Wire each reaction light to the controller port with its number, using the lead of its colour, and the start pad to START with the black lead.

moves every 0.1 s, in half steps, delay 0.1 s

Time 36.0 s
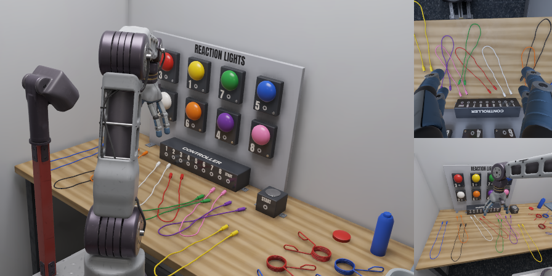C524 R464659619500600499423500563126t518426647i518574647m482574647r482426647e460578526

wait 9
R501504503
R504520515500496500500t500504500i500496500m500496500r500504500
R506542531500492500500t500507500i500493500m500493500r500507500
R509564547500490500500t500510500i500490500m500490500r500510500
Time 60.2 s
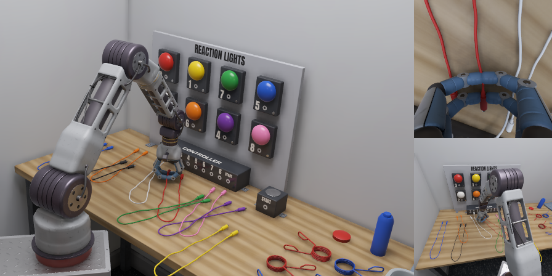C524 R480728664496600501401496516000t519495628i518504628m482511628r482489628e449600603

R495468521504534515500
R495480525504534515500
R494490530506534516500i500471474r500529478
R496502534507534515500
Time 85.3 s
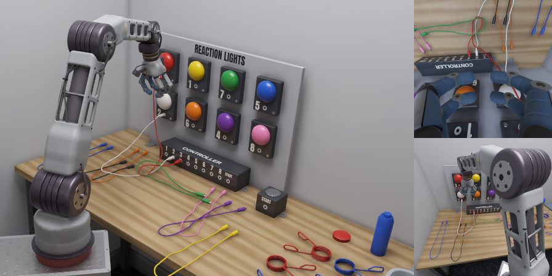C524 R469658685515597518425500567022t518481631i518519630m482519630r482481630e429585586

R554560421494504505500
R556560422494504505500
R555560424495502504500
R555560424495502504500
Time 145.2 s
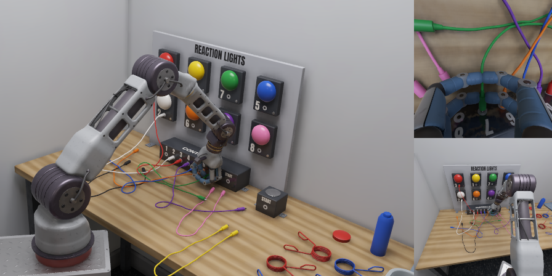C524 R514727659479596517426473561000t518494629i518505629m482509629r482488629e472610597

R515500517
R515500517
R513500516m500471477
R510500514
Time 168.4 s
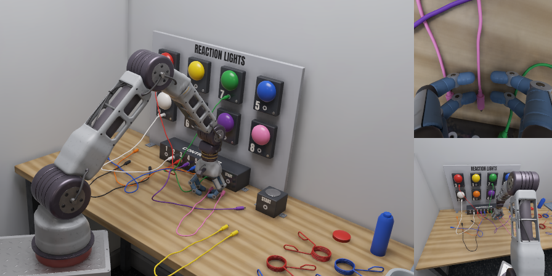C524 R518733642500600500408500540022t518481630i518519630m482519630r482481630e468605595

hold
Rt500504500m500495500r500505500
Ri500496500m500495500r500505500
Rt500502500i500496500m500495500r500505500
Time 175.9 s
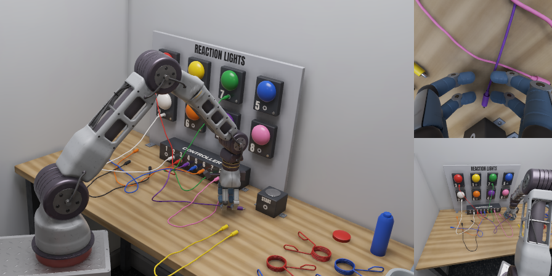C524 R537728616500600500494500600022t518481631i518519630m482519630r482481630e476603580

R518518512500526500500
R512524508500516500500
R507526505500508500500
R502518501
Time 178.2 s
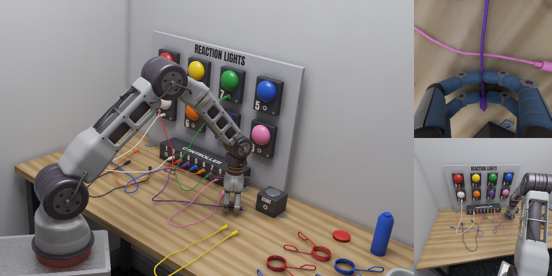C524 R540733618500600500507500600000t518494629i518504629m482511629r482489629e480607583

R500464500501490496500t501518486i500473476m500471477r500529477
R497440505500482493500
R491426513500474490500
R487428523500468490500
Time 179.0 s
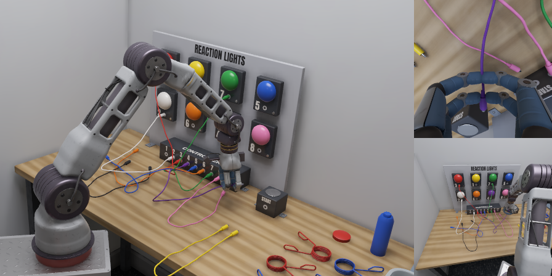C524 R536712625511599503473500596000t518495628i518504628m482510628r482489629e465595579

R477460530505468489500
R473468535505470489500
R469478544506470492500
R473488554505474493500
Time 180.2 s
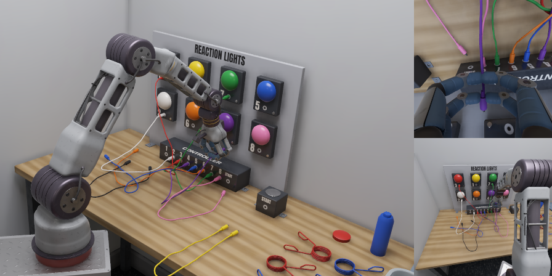C524 R525699659520596520428500570000t518495628i518504628m482510628r482489629e455593587

R492492550505486496500
R492494536504490498500
R498496518
hold
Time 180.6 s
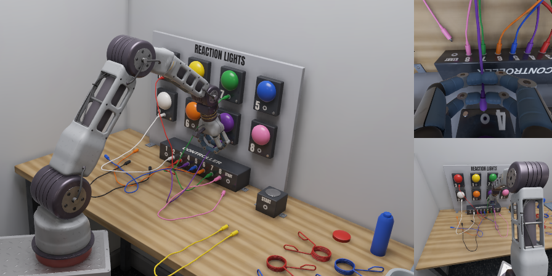C524 R523698668520595525423500563000t518495628i518504628m482510628r482489629e455595590

hold
hold
R508498506
R515494513500502500500
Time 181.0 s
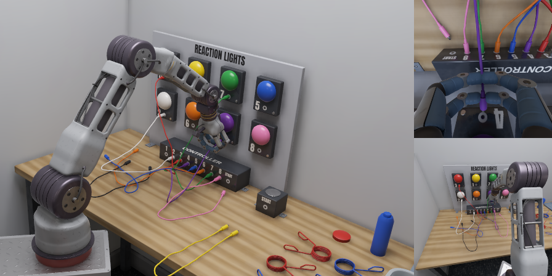C524 R524698668520595525422500563000t518495628i518504628m482510628r482489629e455595590

R516494516
R513492514
R508488510
R507484507
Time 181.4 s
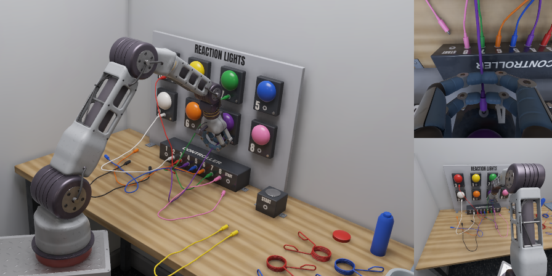C524 R526697671520595525423500564000t518495628i518504628m482510628r482489629e457597592

R507478507
R509476508
R513476514
R513482516r500529476
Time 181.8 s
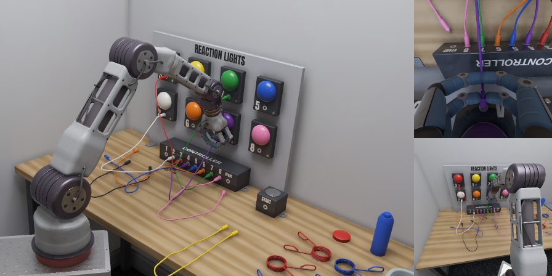C524 R526695671520595524423500564000t518495628i518504628m482511629r482489629e456596592

R513486516
R511492515
R511492512
R508492510
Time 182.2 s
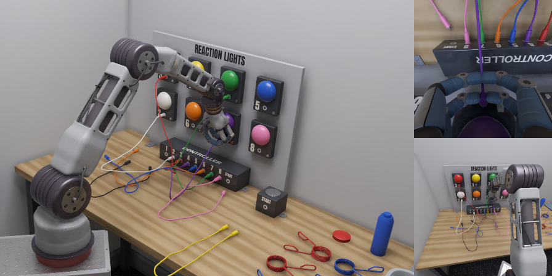C524 R527694672520595524423500564000t518495628i518504628m482511630r482489629e457597592

R502492501
R496494495
R496494492m500470475
Rt500519485
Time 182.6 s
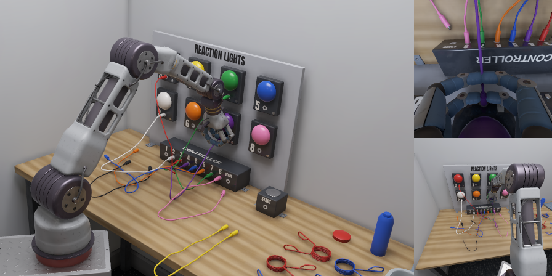C524 R527694672520595525423500564000t518495628i518504628m482511630r482489630e457596592

Rr500530475
Ri500472476
R498496496t501518486r500529475
R500496500t501512491i500481485m500477483r500522483
R504496505t500498498i500499496m500493494r500506494
R504496505t500488503i500513502m500506500r500494500
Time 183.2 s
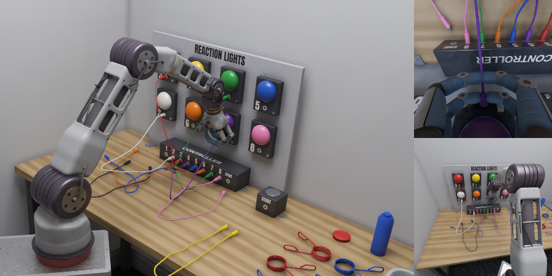C524 R527693672520595524423500564000t519494629i518504629m482511630r482489630e457597592

R502494501t500486503i500516502m500508500r500492500
R492480487500500500500t500487503i500516503m500509501r500491501
R485470468496498502500t500491501i500507501m500505501r500495501
R487468438495494504500t500498500i500501500m500501500r500499500
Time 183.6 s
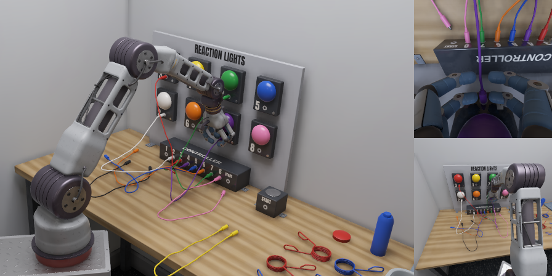C524 R526691671520595524423500564024t518479631i518520630m482519630r482481630e455594589

R494476413493492507500t500502500i500499500r500501500
R500484401491492506500m500499500
R504494399490492508500
R508500396490490508500
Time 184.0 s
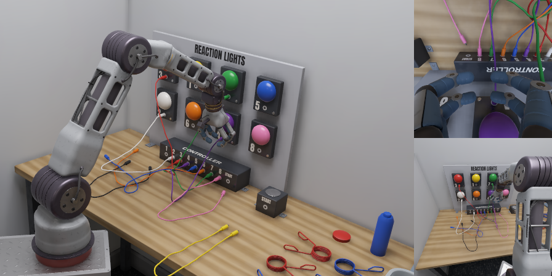C524 R525686653515597521419500559023t518480631i518519630m482519630r482481630e452588579

R512508399488490506500
R510526408488488506500
R512548419487488508500
R512570440485488507500
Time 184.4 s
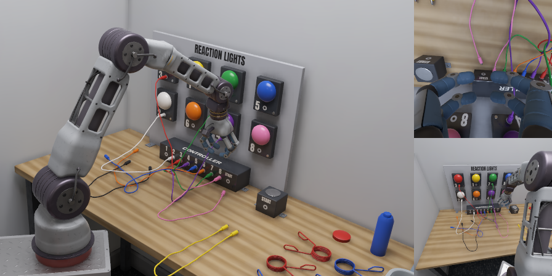C524 R527690632509599514415500552023t518480631i518519630m482519631r482481630e454587573

R511586464485490507500
R509596484488490506500
R508598496489490505500
R504596505491492503500
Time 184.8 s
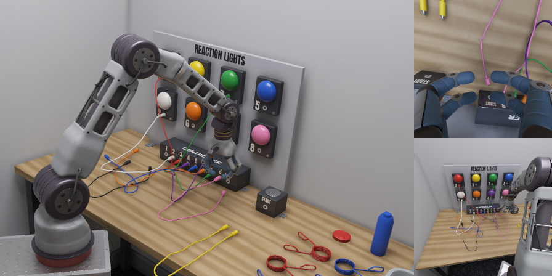C524 R529708625503600506411500546023t518480631i518519630m482519631r482481630e464594578

R498588511491492503500
R491568513493494503500
R487544515
R490520510
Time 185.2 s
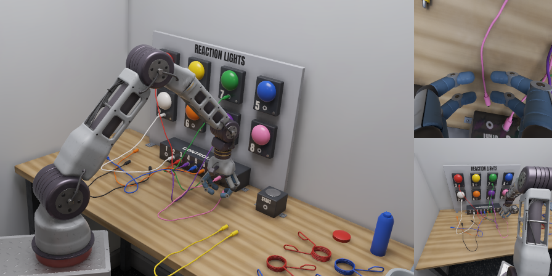C524 R528725627500600500409500541023t518480631i518519630m482519631r482481630e470601585

R495508504500500500500
hold
R500500500
R502500504500498500500
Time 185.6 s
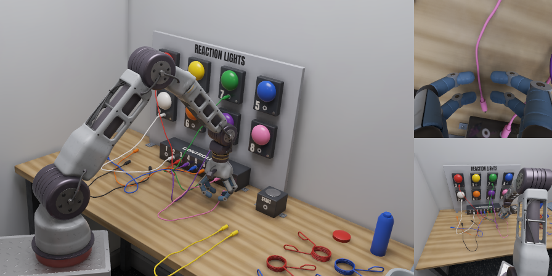C524 R527726628500600500409500541023t518480631i518519630m482519631r482481630e470601585

R508502513500492500500
R516508526500484500500
R519516535500480500500
R520524538500480500500
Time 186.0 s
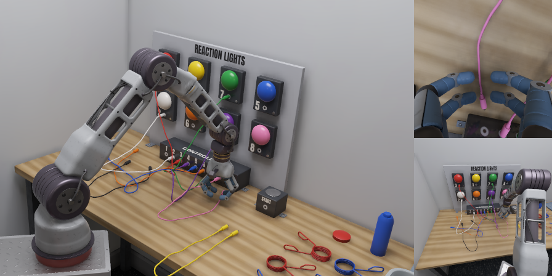C524 R529727631500600500406500534023t518480631i518519630m482519631r482481630e472604588

R515528525500486500500
R508528510500492500500
R502518504
hold
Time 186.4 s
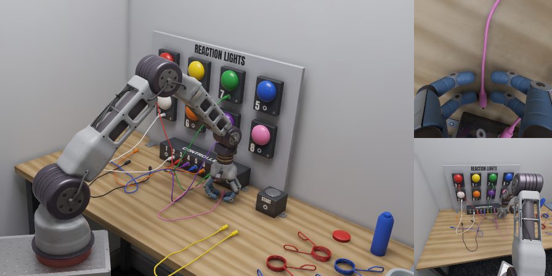C524 R532732635500600500403500526023t518480631i518519630m482519631r482481630e475608591

R500502500
Rt500501500
Ri500499500m500499500r500501500
Rt500504500i500495500m500495500r500505500
Rt500504500
Rt500504500m500495500r500505500
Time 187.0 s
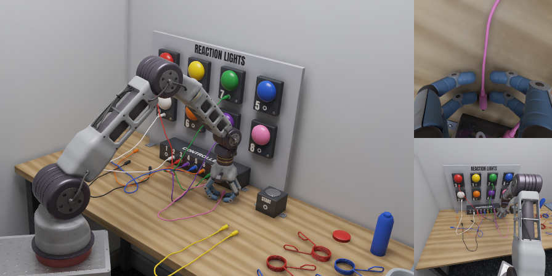C524 R532733636500600500403500525016t518484630i518516630m482516630r482484630e475609592

Rt500503500i500496500m500495500r500505500
Rt500503500i500496500m500496500
Rt500503500i500496500m500501500r500499500
Rt500503500i500496500m500501500r500499500
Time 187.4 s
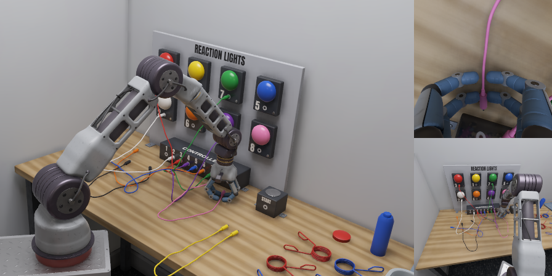C524 R532733636500600500403500525008t518488630i518512630m482513630r482487631e475609592

Rt500504500i500496500
Ri500496500
Rt500504500i500496500
Ri500496500
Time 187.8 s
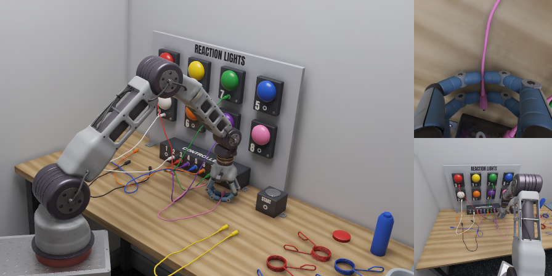C524 R532733636500600500403500525001t518491630i518508630m482514630r482486630e475609592

Rt500504500i500495500
Ri500495500
Rt500503498i500494497m500494498r500506498
Rt500511491i500482487m500482489r500519489
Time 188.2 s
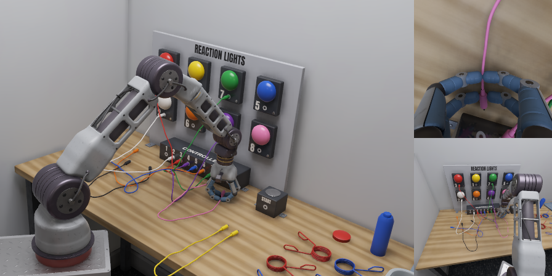C524 R532733636500600500403500525000t518492631i518507631m482513630r482487630e475609592

Rt500519484i500472476m500472479r500528479
Rt500521482i500470472m500471476r500530475
R500498500t500520483i500470473r500529476
R500476500503504499500r500529477
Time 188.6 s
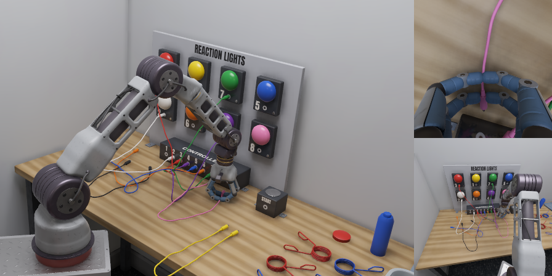C524 R532733636500600500403500525000t518495629i518504629m482511629r482489629e475609592

R500448500507508497500t501518485i500472475m500471477
R508422498512516496500
R518412498515522496500
R531410494517526492500
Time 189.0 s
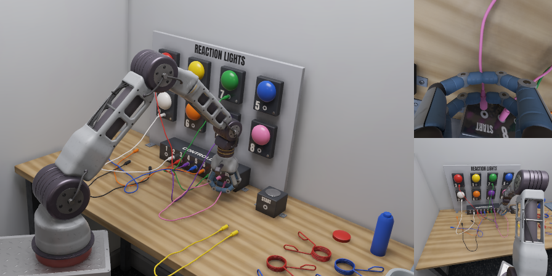C524 R533721636502600506406500533000t519495629i518504629m482511629r482489629e472604588

R539414493518528491500
R547420491521528490500
R553428497520528489500
R556450514517524490500
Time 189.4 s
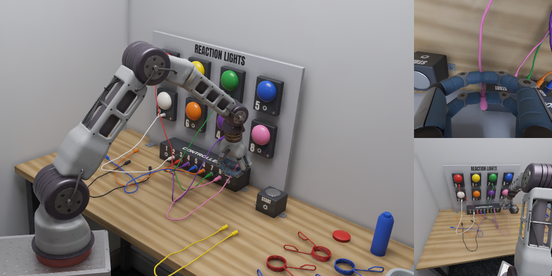C524 R543702635513597520416500554000t519494629i518505629m482511629r482489629e466595578

R556470531513520492500
R549488538509514494500
R535496534505508496500
R520502521502504497500
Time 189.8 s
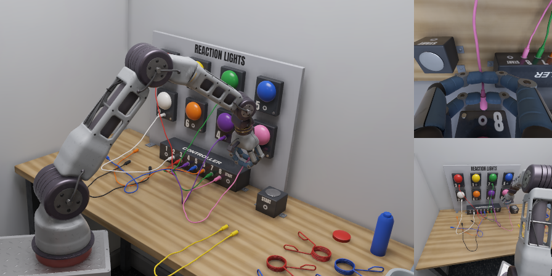C524 R554698642519595524422500563000t519494629i518505629m482511629r482489629e470598580

hold
hold
hold
R506496509
R515492517500502500500
